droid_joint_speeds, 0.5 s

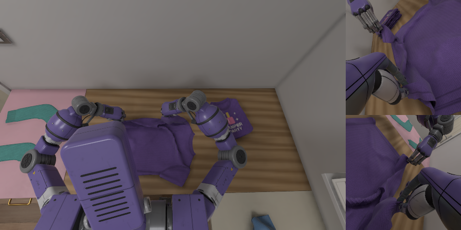R joints 103 45 -45 101 93 -84 -47, 546 -130 127, 28 0 -96, -3 100 -1, 0, tips 14 46 121, 22 57 125, 4 53 124, -13 51 122. L joints 100 49 -52 100 95 -76 -46, 542 142 67, 17 0 -99, -6 100 -1, 0, tips 15 -46 122, 21 -59 126, 4 -52 123, -12 -52 122. Torso joints 283. Base. Camera 143 -121 903, 46 -3 -89, -1 -100 3

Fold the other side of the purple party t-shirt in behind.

[-0.34, 0.35, 0.11, 0.67, -0.15, 0.31, 0.39, 1.00, 0.000, 0.000, 0.000, 0.000, 0.000, 0.000, 0.000, 0.000, 0.000, 0.000, 0.000, 0.000, -0.18, 0.20, 0.04, 0.38, -0.15, 0.23, 0.08, 1.00, 0.000, 0.000, 0.000, 0.000, 0.000, 0.000, 0.000, 0.000, 0.000, 0.000, 0.000, 0.000, 0.000, 0.000, 0.000, 0.000]
